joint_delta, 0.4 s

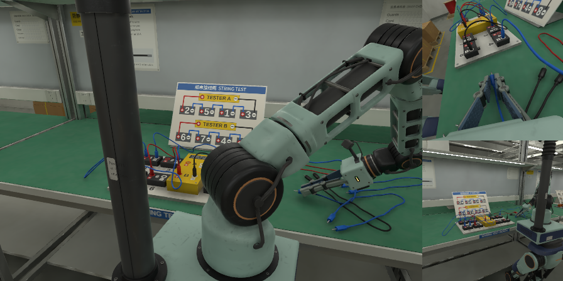R joints 48 52 13 93 33 73 34, 456 -110 889, 4 80 -59, 100 -4 0, 12. Torso joints 351. Base. Camera -351 -102 1357, 86 34 -37, 37 -93 -1

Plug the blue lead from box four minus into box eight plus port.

R424317481593441446574488 B500500500
